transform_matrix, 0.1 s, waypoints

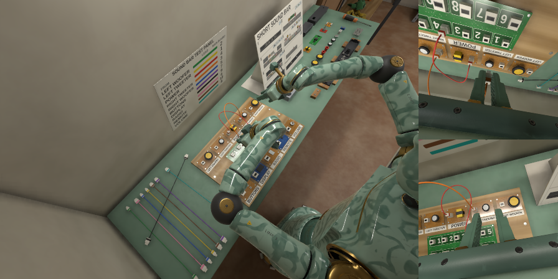R 674 -145 201, 57 10 -81, 17 -99 0, 26. L 599 60 144, 49 9 -86, -17 99 1, 11. Base. Camera 357 392 869, 40 -28 -87, -66 -75 -6
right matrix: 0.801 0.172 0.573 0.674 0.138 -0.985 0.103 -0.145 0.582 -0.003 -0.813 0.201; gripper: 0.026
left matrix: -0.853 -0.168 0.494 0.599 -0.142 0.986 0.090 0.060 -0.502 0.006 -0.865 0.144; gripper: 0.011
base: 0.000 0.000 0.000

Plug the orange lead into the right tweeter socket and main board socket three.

right matrix: 0.786 0.176 0.592 0.667 0.140 -0.984 0.106 -0.179 0.602 0.000 -0.799 0.229
left matrix: -0.852 -0.163 0.497 0.607 -0.138 0.987 0.087 0.009 -0.504 0.006 -0.863 0.096; gripper: 0.000
